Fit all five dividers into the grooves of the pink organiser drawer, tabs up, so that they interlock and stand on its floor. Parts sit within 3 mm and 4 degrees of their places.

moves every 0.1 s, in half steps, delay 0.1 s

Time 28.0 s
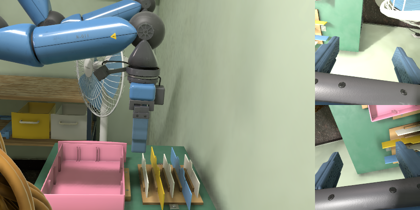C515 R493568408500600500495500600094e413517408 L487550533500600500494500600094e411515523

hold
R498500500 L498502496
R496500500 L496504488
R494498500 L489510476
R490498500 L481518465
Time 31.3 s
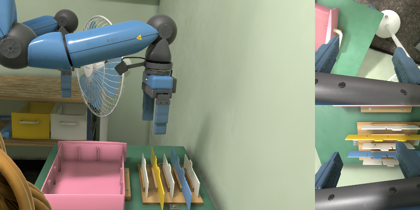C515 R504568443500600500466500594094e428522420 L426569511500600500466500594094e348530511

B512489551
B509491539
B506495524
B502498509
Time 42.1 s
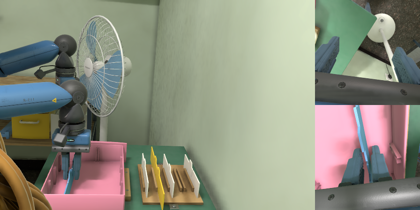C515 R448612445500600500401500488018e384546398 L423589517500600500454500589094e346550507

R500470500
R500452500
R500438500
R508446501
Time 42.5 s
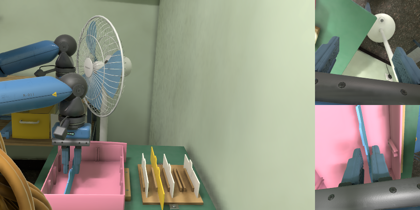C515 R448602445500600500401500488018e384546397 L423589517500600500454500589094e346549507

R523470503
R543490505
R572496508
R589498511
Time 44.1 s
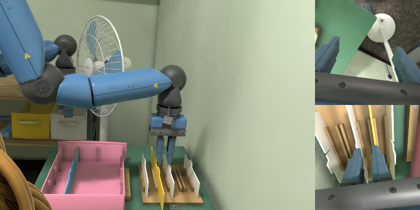C515 R514599453499600500401499488018e439542425 L423589517500600500454500589094e346549507

R508530501
R502536501
R500534500
R500524500
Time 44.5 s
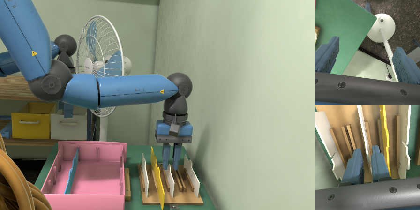C515 R515606453500600500401500488018e440541426 L423589517500600500454500589094e346549507

R498510499
hold
hold
hold
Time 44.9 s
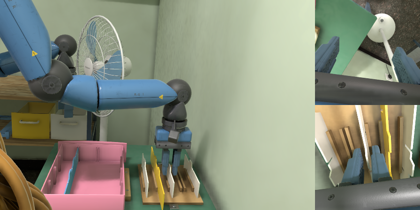C515 R515608453500600500401500488018e440541426 L423589517500600500454500589094e346549507

hold
R500500500500500500482
hold
hold
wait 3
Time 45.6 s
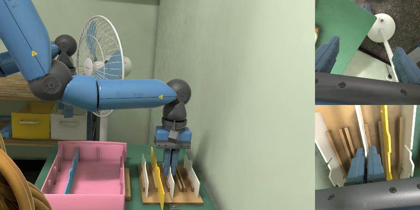C515 R515608453500600500401500488002e440541426 L423589517500600500454500589094e346549507

R500496500
R500478500
R500456500
R499440502
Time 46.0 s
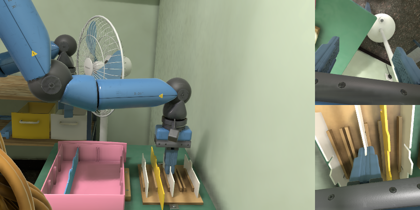C515 R515603453500600500401500488002e440542426 L423589517500600500454500589094e346549507

R497432501500502500500
R487442499500510500500
R471462497499520502500
R448478494499538502500
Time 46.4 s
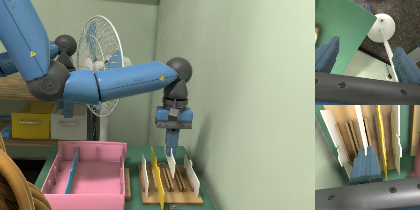C515 R513591453500600500400500494002e437543425 L423589517500600500454500589094e346549507

R428490492500554500500
R418496490500562500500
R418498490502562501500
R417500492501562503500
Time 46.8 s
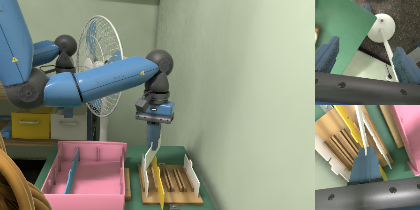C515 R495589451501600500408500540002e423548420 L423589517500600500454500589094e347549507

R419502492499562502500
R419502492500562500500
R420500491500562500500
R418500490501562503500
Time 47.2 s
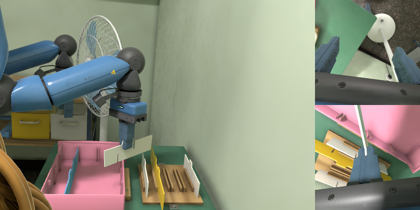C515 R479589449501600500433500574002e407550414 L423589517500600500454500589094e347550507

R420500491501562503500
R423504492500560500500
R430508493500554500500
R448512494500538500500
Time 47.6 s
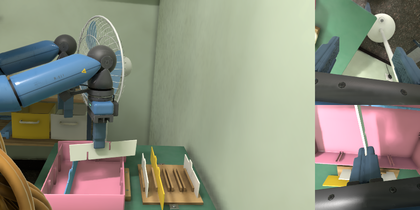C515 R461590447500600500473500596002e393549406 L423589517500600500454500589094e347549507

R469514496500524500500
R487510499502512501500
hold
hold
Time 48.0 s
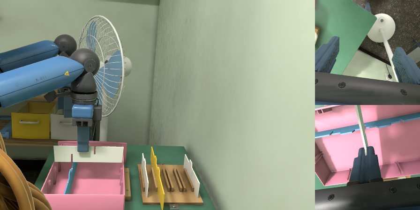C515 R455592446500600501488499599002e389548403 L423589517500600500454500589094e346549507

hold
R500508500497500501500
R500516500
R500524500
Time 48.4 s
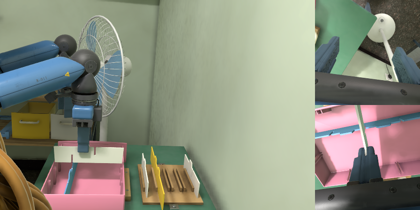C515 R455593446500600500488500599002e390548403 L423589517500600500454500589094e346549507

R500530500
R500536500
R500540500
R500540500
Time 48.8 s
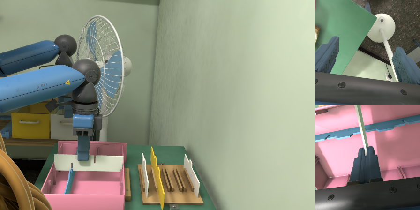C515 R455601446499600499488500599002e389548403 L423589517500600500454500589094e346549507

R500536500
R500528500
R500520500
hold
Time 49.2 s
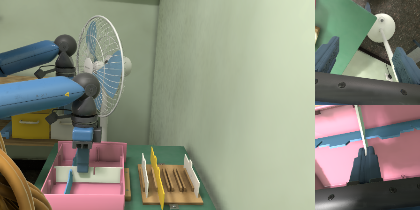C515 R455608446500600500488500599002e389548402 L423589517500600500454500589094e346549507

hold
hold
R500502500500500500516
hold
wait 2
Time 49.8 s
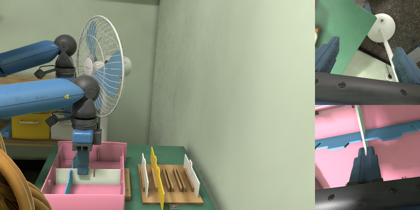C515 R455609446500600500488500599002e389548402 L423589517500600500454500589094e346549507

hold
hold
R500488500
R500470500
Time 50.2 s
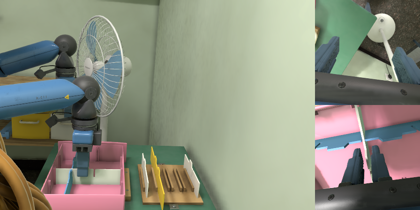C515 R455609446500600500488500599018e389548402 L423589517500600500454500589094e346550507

R500458500
R500456500
R508464501500504500500
R520480504500512500500
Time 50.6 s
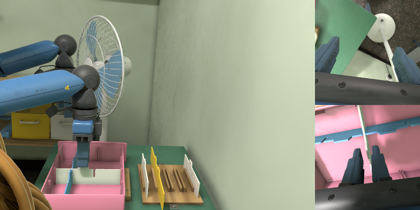C515 R455600446500600500489500599018e389548403 L423589517500600500454500589094e346549507

R544492509500526500500
R569498516500542500500
R586498518500550500500
R589498520500552500500
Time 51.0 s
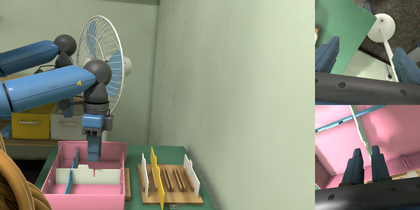C515 R470598449500600500518500598018e401550411 L423589517500600500454500589094e346549507

R589500520500554500500
R589500520500554500500
R590498518498554499500
R590498518498554499500
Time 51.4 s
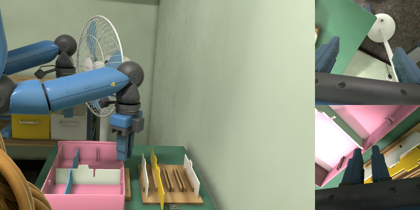C515 R487598453499600500553501585018e419548420 L423589517500600500454500589094e346549507

R587498519501552498500
R589498520501552498500
R590498518501554498500
R589498520501554498500
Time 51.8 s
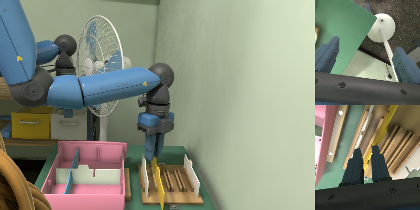C515 R508598458499600500582501557018e437542427 L423589517500600500454500589094e346549507

R586500518500552500500
R582500517500548500500
R566502514501540498500
R544506509501526498500
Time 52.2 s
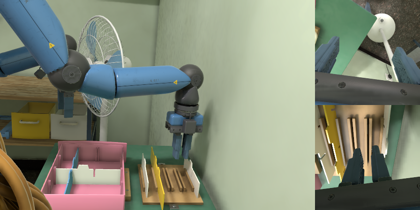C515 R526598462499600500598501521018e454532432 L423589517500600500454500589094e346549507

R524516505501514498500
R507528503
R500536500
R498534499
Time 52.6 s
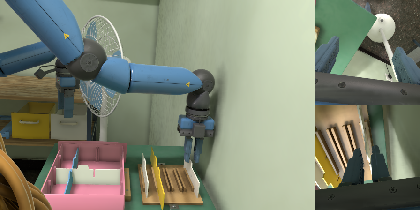C515 R531603463499600501599501512018e459528434 L423589517500600500454500589094e346549507

R500524500
hold
hold
hold
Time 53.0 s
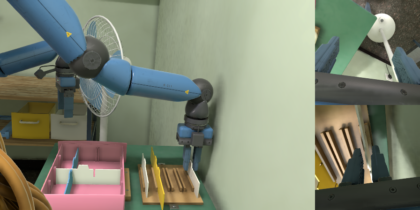C515 R531608463500600501599500512018e459528434 L423589517500600500454500589094e346549507

R498500499
hold
R500500500500500500482
hold
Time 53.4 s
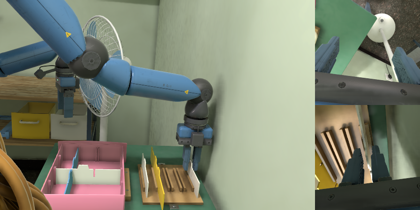C515 R531608463500600501599500512018e459528434 L423589517500600500454500589094e346549507

hold
hold
hold
hold
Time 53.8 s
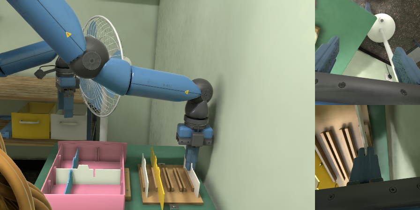C515 R531608463500600501599500512002e459528434 L423589517500600500454500589094e346549507

R500496500
R500478500
R500456500
R498440499
R496432498
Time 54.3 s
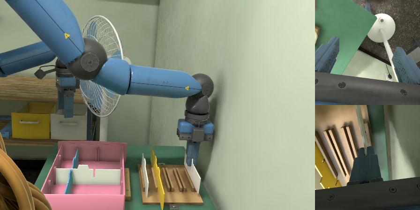C515 R531601463500600501599500512002e457530433 L423589517500600500454500589094e346549507

R485442500499492502500
R469462502499482502500
R441480502500466500500
R417490502500452500500
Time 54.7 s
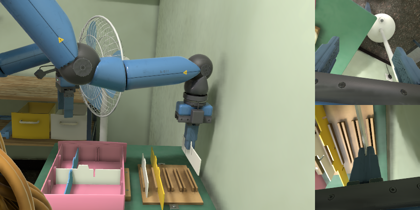C515 R526590463500600501598500522002e450535432 L423589517500600500454500589094e346549507

R406496502500448500500
R405498504499446502500
R408500503499446502500
R408502503499446502500
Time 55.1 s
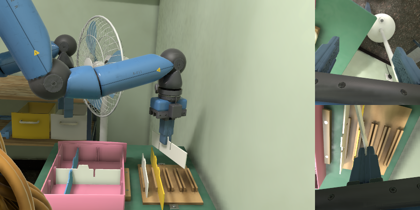C515 R505589463500600500581500559002e433544427 L423589517500600500454500589094e346549507

R408502503500446500500
R406502502500446500500
R406502502499446502500
R408500503499446502500
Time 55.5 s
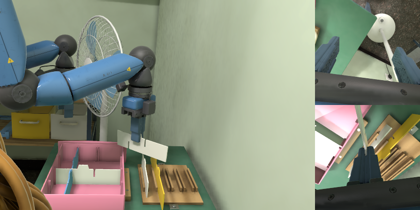C515 R485589464500600500550500587002e417548421 L423589517500600500454500589094e347549507

R408500503501448503500
R408502503501448503500
R414504503500450500500
R421506502500454500500
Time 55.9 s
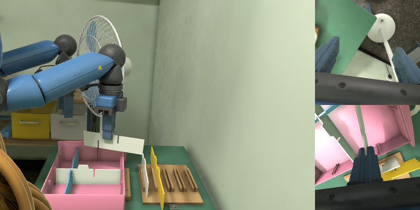C515 R464589464500600500511500599002e404550413 L423589517500600500454500589094e347549507

R443512502499466502500
R467516501501480503500
R484510502502492501500
R496504500500498500500
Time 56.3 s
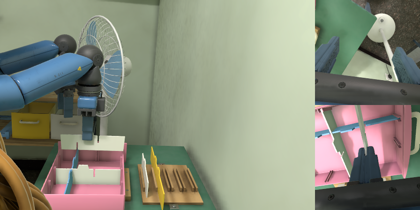C515 R453592465499600500488500599002e399550408 L423589517500600500454500589094e346549507

hold
hold
R500508500
R500516500
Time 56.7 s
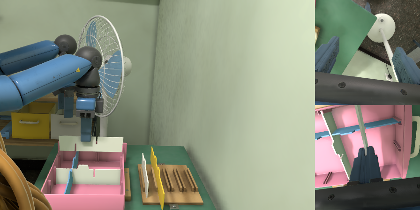C515 R453592465499600500488500599002e400550408 L423589517500600500454500589094e346549507

R502524501
R502530501
R500536500
R498540499
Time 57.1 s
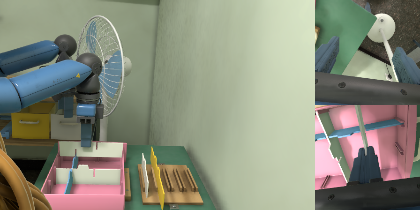C515 R453600465499600500488500599002e399550407 L423589517500600500454500589094e346549507

R498540499
R500536500
R500528500
R500520500
